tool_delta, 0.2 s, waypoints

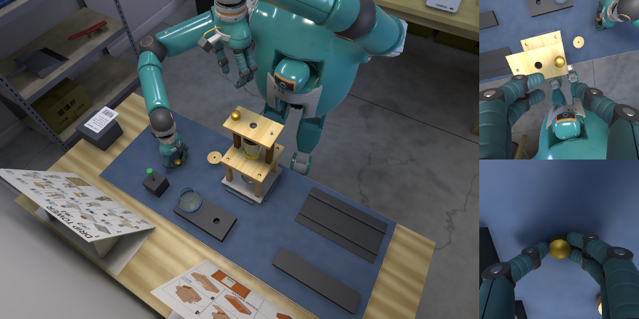R -254 913 569, 0 100 0, 53 0 85, 21, tips 0 -20 146, 12 18 147, -12 18 147. L -27 471 530, -1 100 0, -67 -1 74, 36, tips 0 27 145, 12 -26 147, -12 -25 146. Base. Camera 943, -2 85 53, 100 3 0

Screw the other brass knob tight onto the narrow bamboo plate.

R500500500500500500484t500512495i500492496m500492496 L500500500500500500499t500500500i500500500m500500500 B500500500
